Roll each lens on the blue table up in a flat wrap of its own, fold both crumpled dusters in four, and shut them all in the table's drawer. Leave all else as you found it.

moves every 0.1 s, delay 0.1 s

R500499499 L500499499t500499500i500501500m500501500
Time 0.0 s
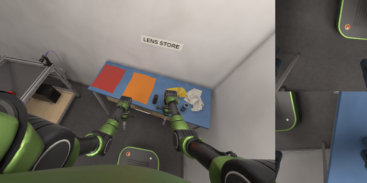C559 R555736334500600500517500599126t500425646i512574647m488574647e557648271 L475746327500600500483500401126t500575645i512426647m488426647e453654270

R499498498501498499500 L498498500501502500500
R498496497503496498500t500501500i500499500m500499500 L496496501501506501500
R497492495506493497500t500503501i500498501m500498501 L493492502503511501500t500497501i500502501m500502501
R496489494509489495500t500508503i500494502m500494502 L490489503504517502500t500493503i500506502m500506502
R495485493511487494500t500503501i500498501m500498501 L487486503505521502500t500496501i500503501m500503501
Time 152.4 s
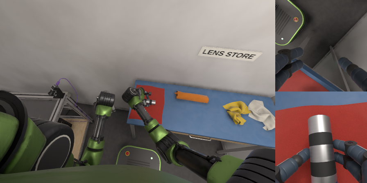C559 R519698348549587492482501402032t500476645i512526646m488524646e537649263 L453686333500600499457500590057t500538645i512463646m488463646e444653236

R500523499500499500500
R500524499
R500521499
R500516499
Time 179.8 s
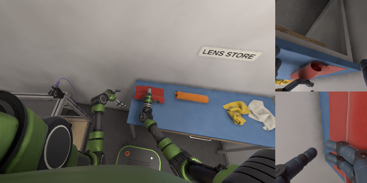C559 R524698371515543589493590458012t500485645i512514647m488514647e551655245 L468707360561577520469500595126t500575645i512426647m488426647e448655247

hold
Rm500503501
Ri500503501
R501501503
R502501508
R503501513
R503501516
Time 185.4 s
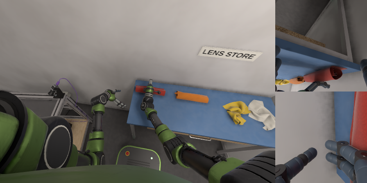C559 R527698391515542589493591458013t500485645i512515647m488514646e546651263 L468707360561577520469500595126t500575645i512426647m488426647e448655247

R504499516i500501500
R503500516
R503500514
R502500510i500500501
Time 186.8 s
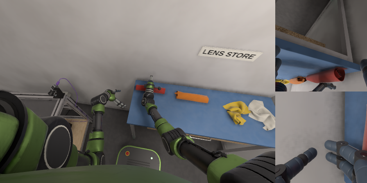C559 R528697399515543589493590458012t500485645i512514646m488514647e544648270 L468707360561577520469500595126t500575645i512426647m488426647e448655246

R496496476
R496497473
R496499472
R496500473
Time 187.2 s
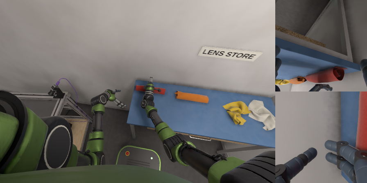C559 R527696393515543589493591458012t500485645i512514646m488514646e546651263 L468707360561577520469500595126t500575645i512426647m488426647e448655246

R497504476
R497508480
R498511485
R499511492
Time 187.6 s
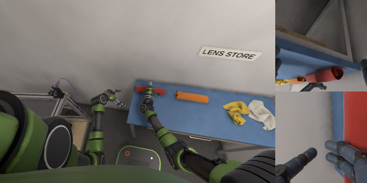C559 R526697386515543589493591458012t500485645i512514646m488514646e547653256 L468707360561577520469500595126t500575645i512426647m488426647e448655247

R500507500
R502504506
R503502511i500503501m500503501
R503500514i500504502m500504502
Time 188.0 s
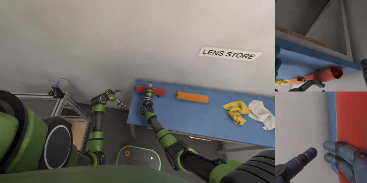C559 R526699385515542589493591459009t500485645i512511645m488511645e547652257 L468707360561577520469500595126t500575645i512426647m488426647e448655247

R503500515i500505502m500505502
R503500515i500506502m500506502
R503499514m500506502
R503499514i500507502m500507502
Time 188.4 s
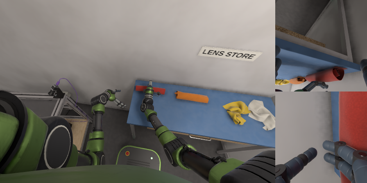C559 R526698389515542589493591458009t500485645i512511646m488511646e546651261 L468707360561577520469500595126t500575645i512426647m488426647e448655247

R503499514
R503500515m500506501
R504501515i500505501
R503501515
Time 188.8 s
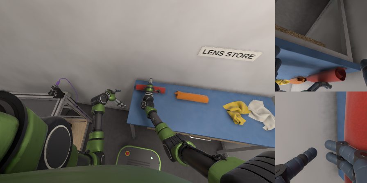C559 R527698394515542589493591458013t500485645i512515647m488515647e545650265 L468707360561577520469500595126t500575645i512426647m488426647e448655247

R503501514
R503501513i500503500m500502500
R503501510i500502500
hold
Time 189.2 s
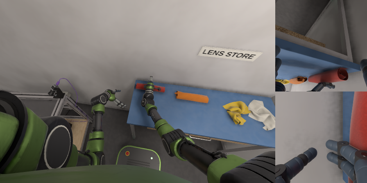C559 R528698398515542589493591458014t500485645i512516647m488516647e544648270 L468707360561577520469500595126t500575645i512426647m488426647e448655247

Rm500501500
Ri500501500
hold
hold
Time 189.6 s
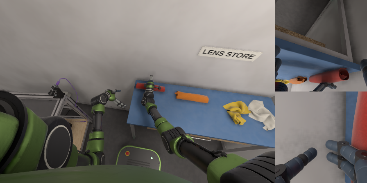C559 R528698400515543589493591458014t500485645i512516647m488516647e544647272 L468707360561577520469500595126t500575645i512426647m488426647e448655247

R500493497i500501500m500501500 L501494498500500502500t500497501i500502500m500502500
R501485494t500498500i500502500m500502500 L501487497499500504500t500492503i500506502m500506502
R502475484496501502500 L500477493499500508500t500495500i500505500m500504500
R503468473491502503500t500497500 L500470488498500511500t500493499i500508499m500507499
R506468461488502505500 L500468484499500513500t500492499i500509499m500509499
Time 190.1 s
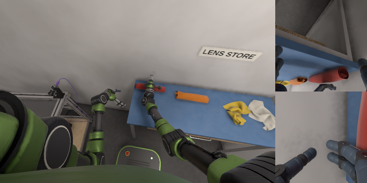C559 R529695398515543589492590457016t500483645i512517647m488517647e545649268 L468704359558579519469500595121t500569647i512431648m488431648e448655245

R508471454487501505500i500501500 L500470482499501513500t500490499i500510499m500509499
R511477450487501505500 L500475481499501512500t500497500i500501500m500499500
R512481449487501505500t500498501i500501500m500501500 L500479482499501510500t500495501i500505501m500504501
R514485449488501504500 L501482482499501510500t500498500i500504500m500503500
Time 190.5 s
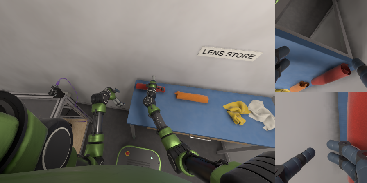C559 R531686386515556582487583446019t500482645i512518647m488518647e550654252 L467695355547586518470497595102t500560646i512441647m488440647e448654242

R515487449488501504500t500498500i500502500m500502500 L501484481500501509500t500492500i500509500m500510500
R517490448488501504500 L501484481500501510500t500491499i500510499m500509499
R518491448487502504500t500499500m500502500 L501485480500500510500t500490499i500511499m500510499
R519492448487503505500t500499500 L501485481500500510500t500491500i500505500m500510500
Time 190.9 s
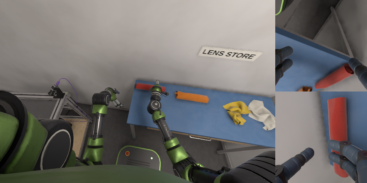C559 R535682371513567573482574436022t500480645i512519647m488519647e556655237 L467690349538591517471494596089t500553646i512448647m488446647e447653237

R518493448486504505500t500499500i500501500 L501486481500500510500t500495500i500506500m500507500
R519494449485505506500t500499500 L501487481500500509500t500495500i500506500m500505500
R520495449484506506500t500499500i500501500m500501500 L501487481501500509500t500495500m500505500
R521495450484507506500t500499500 L501487481501500509500t500495500i500505500m500505500
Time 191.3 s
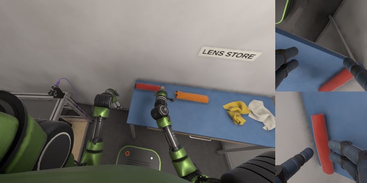C559 R541681355511577563476563426024t500479646i512520647m488520647e560655226 L467686344528594517472491596072t500545646i512456646m488456647e444653233

R522495450485508506500t500499500i500501500m500501500 L502487481501500509500t500495500i500505500m500505500
R523495450485508506500t500499500 L502488481501500508500t500495500i500505500m500505500
R523496450485507506500t500499500i500501500m500501500 L502490481501500508500t500495500i500505500m500505500
R524497451484507506500 L502491481501500508500t500495500i500505500m500505500
